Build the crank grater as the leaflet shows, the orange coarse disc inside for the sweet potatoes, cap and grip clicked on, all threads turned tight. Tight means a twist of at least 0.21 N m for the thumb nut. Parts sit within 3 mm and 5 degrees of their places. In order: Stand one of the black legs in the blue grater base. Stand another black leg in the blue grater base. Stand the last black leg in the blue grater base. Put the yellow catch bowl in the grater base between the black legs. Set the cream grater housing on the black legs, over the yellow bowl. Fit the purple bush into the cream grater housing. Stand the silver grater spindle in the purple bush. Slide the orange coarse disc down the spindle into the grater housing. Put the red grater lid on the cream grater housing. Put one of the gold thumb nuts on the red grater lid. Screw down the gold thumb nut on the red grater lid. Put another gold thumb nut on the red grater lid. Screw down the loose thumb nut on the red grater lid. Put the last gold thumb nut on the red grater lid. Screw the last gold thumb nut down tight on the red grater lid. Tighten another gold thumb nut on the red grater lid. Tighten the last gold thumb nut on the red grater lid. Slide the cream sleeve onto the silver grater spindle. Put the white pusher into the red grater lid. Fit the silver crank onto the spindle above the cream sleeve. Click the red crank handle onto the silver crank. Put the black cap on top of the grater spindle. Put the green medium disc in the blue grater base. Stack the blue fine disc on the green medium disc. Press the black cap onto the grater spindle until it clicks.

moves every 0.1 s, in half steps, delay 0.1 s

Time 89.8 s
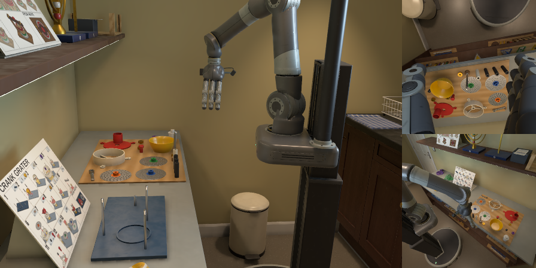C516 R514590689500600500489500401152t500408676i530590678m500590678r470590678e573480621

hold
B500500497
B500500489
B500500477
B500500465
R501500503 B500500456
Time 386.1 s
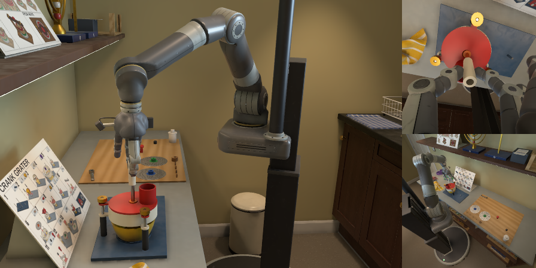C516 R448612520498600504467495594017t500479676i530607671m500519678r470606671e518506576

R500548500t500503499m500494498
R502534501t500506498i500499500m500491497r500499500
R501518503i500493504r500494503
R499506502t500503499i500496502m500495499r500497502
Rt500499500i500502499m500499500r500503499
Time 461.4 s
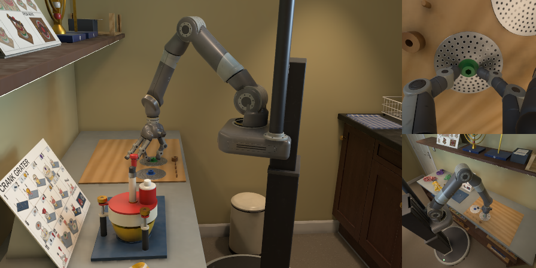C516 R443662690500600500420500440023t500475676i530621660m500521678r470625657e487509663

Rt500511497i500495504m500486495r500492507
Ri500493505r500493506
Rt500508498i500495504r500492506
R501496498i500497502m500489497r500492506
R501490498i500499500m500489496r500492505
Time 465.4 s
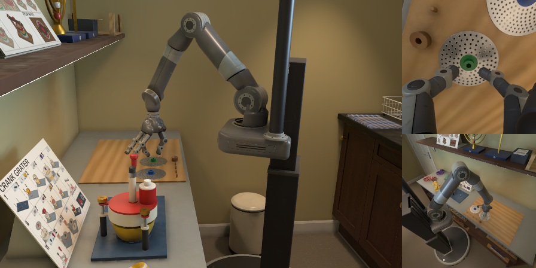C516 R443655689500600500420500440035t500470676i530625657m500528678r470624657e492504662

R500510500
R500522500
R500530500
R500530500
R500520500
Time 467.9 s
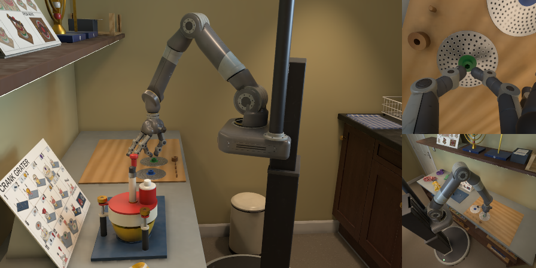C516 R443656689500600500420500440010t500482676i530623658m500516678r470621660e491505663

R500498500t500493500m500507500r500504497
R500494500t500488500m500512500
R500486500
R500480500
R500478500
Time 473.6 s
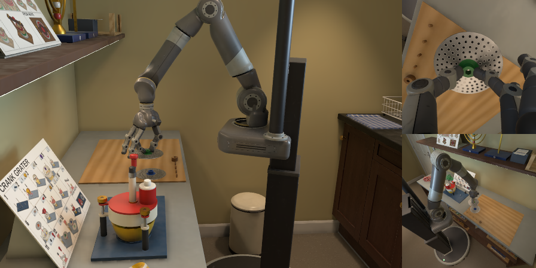C516 R442633634500600500419500441016t500478675i530595677m500517676r470595676e508489633

R498480384
R498484384
R498486384e502504454
R498486384
R498488382
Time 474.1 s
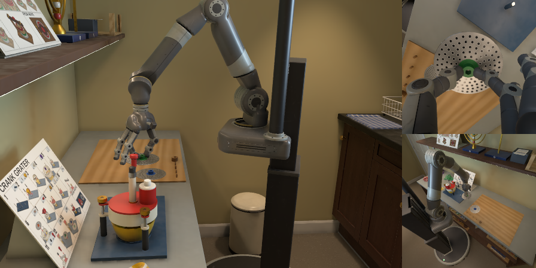C516 R442628602500600500419500441016t500478675i530595677m500517676r470595676e509490620

R499490387499502502500
R499494393
R499504410
R498516431
R498536459498500499500
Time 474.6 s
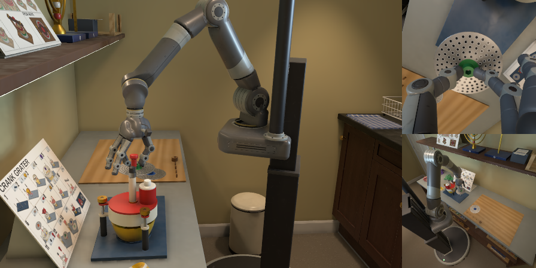C516 R441628573500600501419500442016t500478675i530595677m500517676r470595676e505494609

R501554481
R500566494
R500566500
R499554502
R499538502
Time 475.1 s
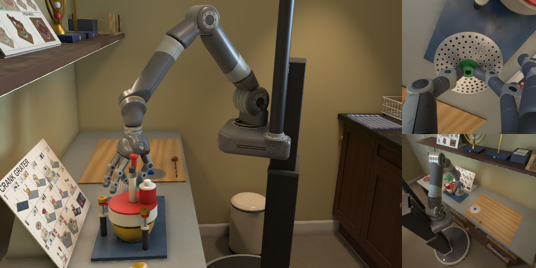C516 R441644568500600500419500442016t500478675i530595677m500517676r470595676e496502604

R502520501
hold
hold
hold
R499502502
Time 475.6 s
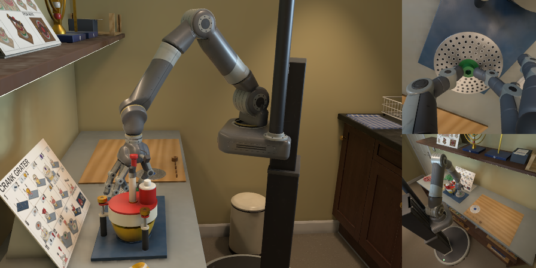C516 R441648568500600500419500442016t500478675i530595677m500517676r470595676e495503603

R499508502
R499512502
R499512502
R500510500
R500508500
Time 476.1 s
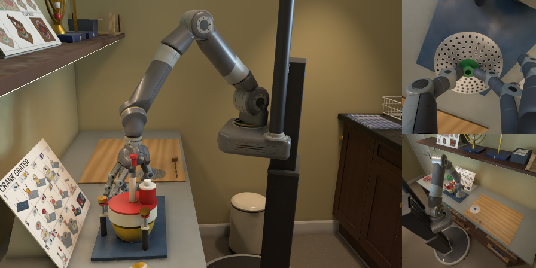C516 R441650569500600500419500442016t500478675i530595677m500517676r470595676e493505602

R500506500
R500504500
R500502500
hold
hold
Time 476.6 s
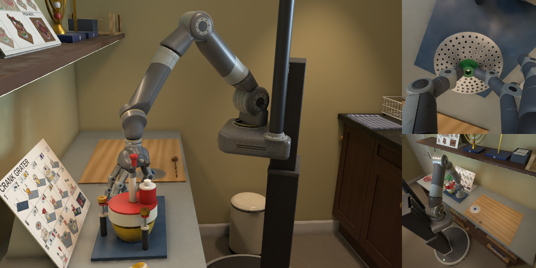C516 R441652569500600500419500442016t500478675i530595677m500517676r470595676e493505602

R502512501
R502524501
R500532500
R500534500
R500524500
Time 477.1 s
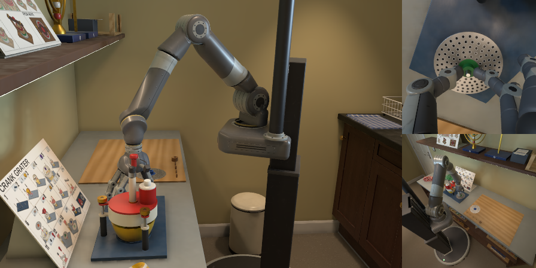C516 R441659569500600500419500442016t500478675i530595677m500517676r470595676e489509600

R500512500t500506499m500491497
Rt500502499m500497499
Rt500499500m500501500
Rt500498500m500502500
Rt500497500m500503500
Rt500496500m500504500
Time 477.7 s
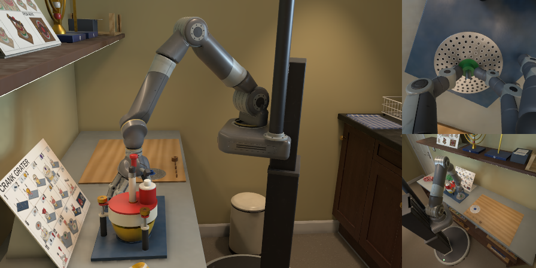C516 R441660569500600500419500442021t500476675i530595677m500520677r470595676e489510600

Rt500495500i500515492m500506500r500514493
Ri500519489m500506501r500520489
Rt500497500i500519489r500520488
Ri500516489m500503501r500516489
Ri500511491r500511492
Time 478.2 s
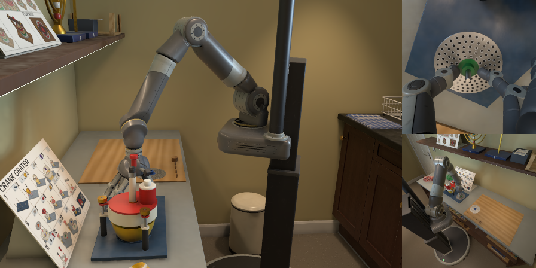C516 R441660569500600500419500442033t500471675i530617664m500527678r470617663e489510600

Ri500507494r500507494
hold
Ri500502498r500502498
Ri500501499r500503497
R499496502
R499480502
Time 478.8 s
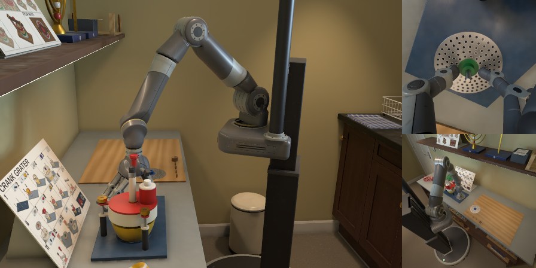C516 R441660569500600500419500442034t500470675i530624657m500527678r470622659e489510600

R500460500
R502438501
R502424501
R500418500
R500418500
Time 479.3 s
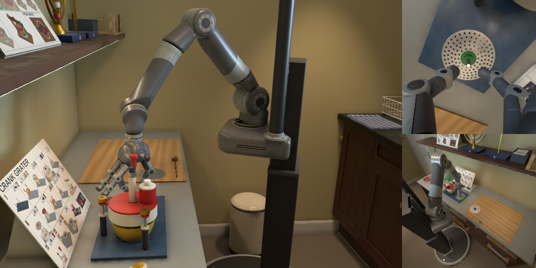C516 R441642569499600500419499442034t500470675i530625657m500527678r470622659e498500605

R501424504
R500432511t500499500m500501500
R501452532501498498500
R503474556
R503494586
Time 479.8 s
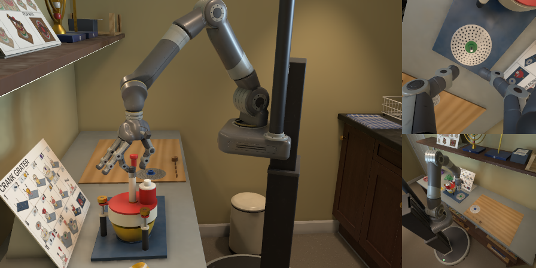C516 R441627576500600500419500441035t500470676i530625657m500528678r470622659e506493613

R504506606500498500500
R506514617
R507520620500498500500
R505526619
R506532617503498499500
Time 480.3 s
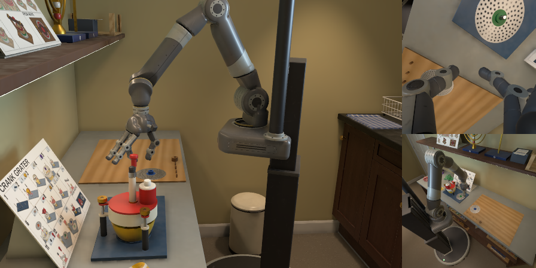C516 R443631608499600499420499440035t500470676i530625657m500528678r470622659e508489625

R506540617503498499500
R505544615500498500500e475512533
R506546613500498500500e470516536
R508550607502498501500
R503552591502498501500
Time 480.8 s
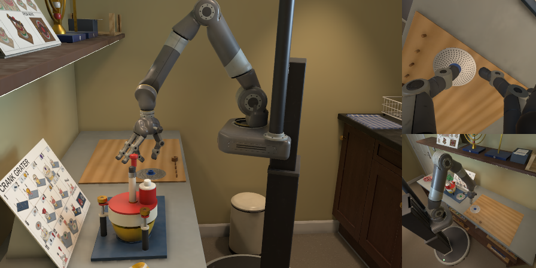C516 R444644639500600499422500438035t500470676i530625657m500528678r470622659e501493636

R503552567
R503548539
R501540515
R501522504
R500506500
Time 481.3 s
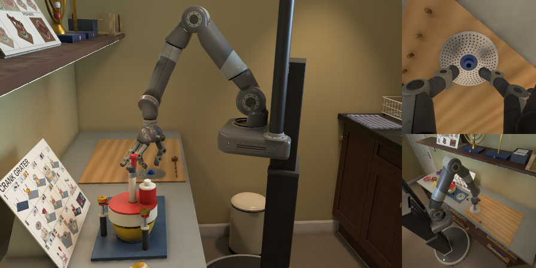C516 R445655649500600500422500437035t500469676i530625657m500528678r470622659e492499643

hold
hold
R500510500
R500520500
R498528499
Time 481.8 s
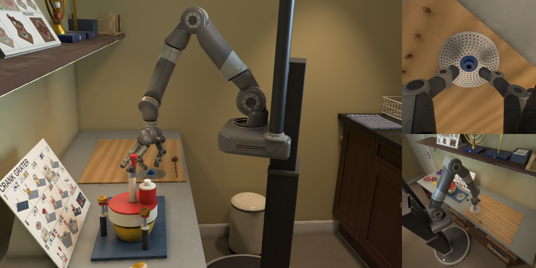C516 R445658649500600500422500437035t500469676i530625657m500528678r470622659e490501643

R498530499
R500522500
R502510501
R502504501
Rt500507500m500492500r500503497
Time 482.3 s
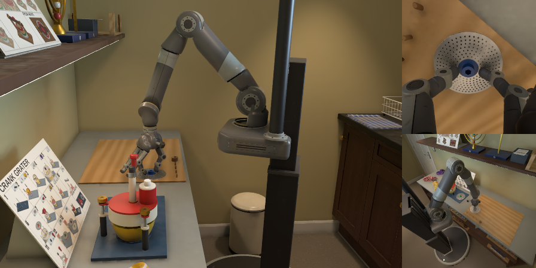C516 R445662649500600500422500437035t500470675i530625657m500528678r470622659e487504643

Rt500511500m500489500
Rt500508500m500493500
Rt500504499i500498502m500495498r500502498
Rt500506498i500493506m500490496r500498501
Rt500508497m500486495r500494505
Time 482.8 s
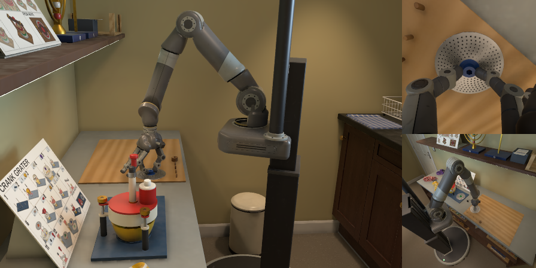C516 R445662649500600500422500437019t500478675i530622659m500520677r470619662e487504643

Ri500492506r500493505
Rt500507498i500492506r500495504
R500498500i500492506r500496503
R500492500i500492505r500499501
R500484500i500492505
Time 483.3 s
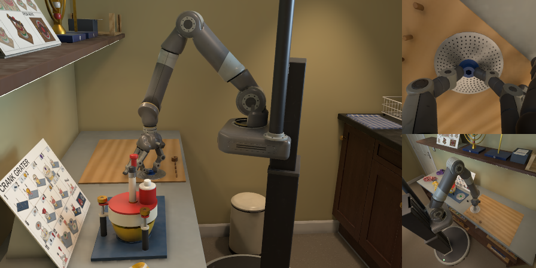C516 R445662649500600500422500437016t500479675i530610668m500518677r470609670e487503643

R502474501i500492505r500499501
R502474501i500492505
R500480500
R500488500
hold
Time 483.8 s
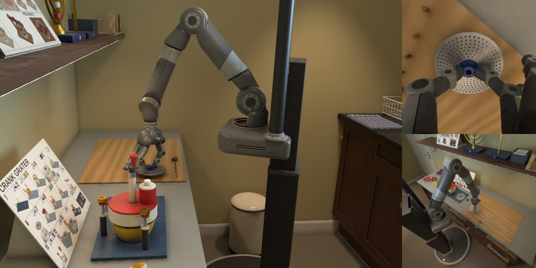C516 R445656649500600500422500437016t500479675i530600675m500518677r470606671e491500643

hold
hold
R498488487
R499476468
R499478440
R497486414
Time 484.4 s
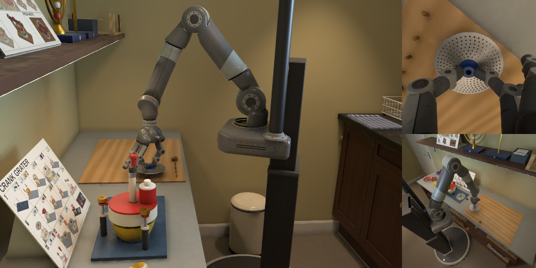C516 R445654646500600500422500437016t500478675i530599675m500518677r470606671e493498640

R497490392
R497490380
R496488377
R496486377
R496486377
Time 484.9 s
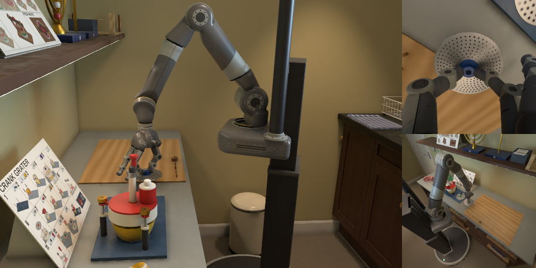C516 R444650613500600500422500437016t500478675i530599675m500518677r470606671e496497621

R494486376
R493484378
R493480385
R494482400500498500500e508512450
R494490417e504514455
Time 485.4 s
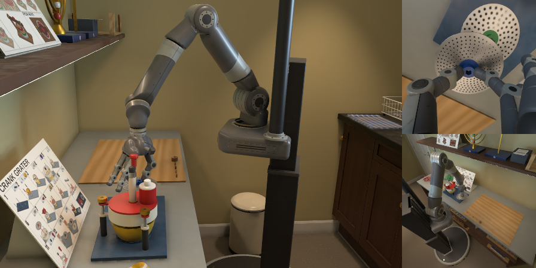C516 R442645580500600501422500437016t500479675i530599675m500518677r470606671e498500605

R493506442
R496520471
R498516489498500499500
hold
hold
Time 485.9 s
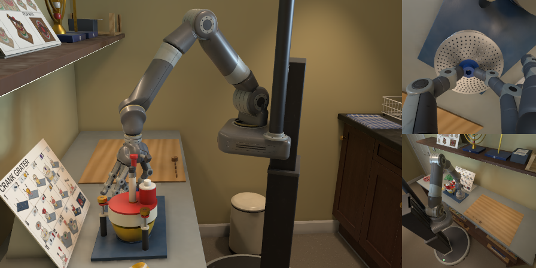C516 R441648568501600501423501437016t500479675i530599675m500518677r470606671e496504600

hold
hold
hold
R501504503
R501508503
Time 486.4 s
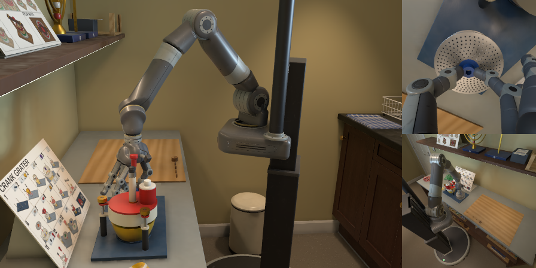C516 R441648569501600500423501437016t500479675i530599675m500518677r470606671e496504600

R500512500
R500512500
R500512500
R502510501
R502506501
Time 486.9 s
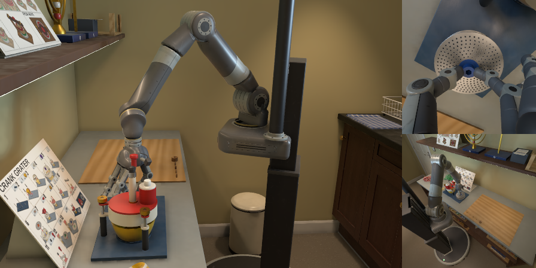C516 R441651569501600500422501437016t500479675i530599675m500518677r470606671e495505599

R500504500
hold
hold
hold
R500506500
R500516500
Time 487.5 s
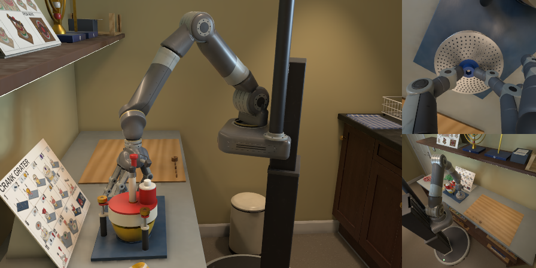C516 R441652569501600500423501437016t500479675i530599675m500518677r470606671e494506599

R500518500
R502514501
R502508501
R500506500t500506498m500491497r500501499
Rt500502499m500497499
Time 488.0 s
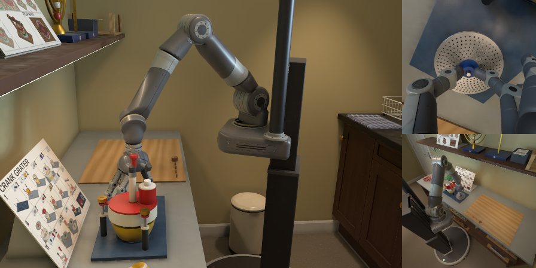C516 R441656569501600500423501437016t500478675i530599675m500518677r470606671e492508598

Rt500499500m500501500r500501500
Rt500498500m500502500
Rt500497500m500503500
Rt500496500m500504500
Rt500494500i500512493m500506500r500510493
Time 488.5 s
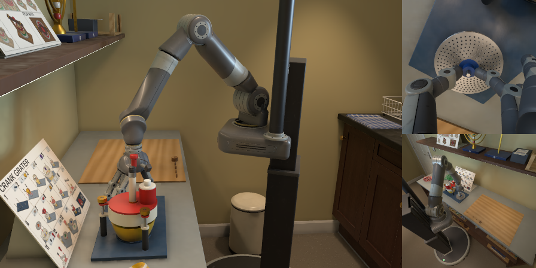C516 R441656569501600500423501437022t500476675i530599675m500521677r470606671e492508598

Rt500495501i500515491m500506501r500514490
Ri500514491r500512491
Ri500509493r500509492
Ri500506495r500505495
Rt500499500i500505496m500502500r500505496
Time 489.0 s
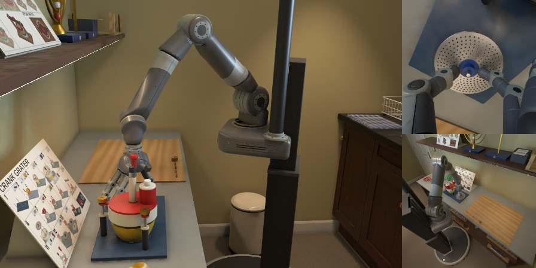C516 R441656569501600500423501437033t500471676i530615665m500527678r470618663e492508598

Ri500506495r500508493
Rr500505496
Ri500505496r500504497
R500496500i500505496
R500480500i500505496
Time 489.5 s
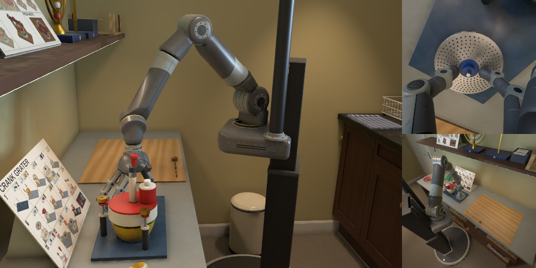C516 R441656569501600500423501437035t500470676i530619662m500528678r470624658e492508598

R501462503i500503497
R505452508
R512448513m500499500
R520450516503504499500t500503499i500499501m500495499r500499500
R525446513503510499500t500500501i500501499m500499500r500501499
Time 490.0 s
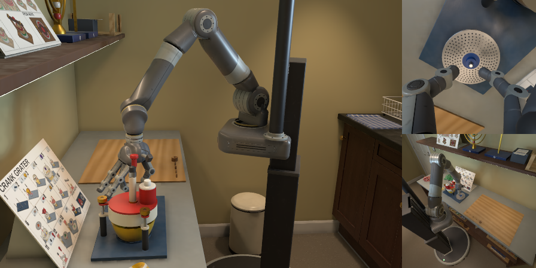C516 R443645571500600500422500437035t500470676i530624657m500528678r470624658e500500603

R523428500500514500500t500504499i500499501m500495499r500501499
R515408482500518500500t500500501i500501499m500501500r500505496
R512394468501522498500m500502501
R509390457501526498500t500499500r500502498
R507390445500530500500
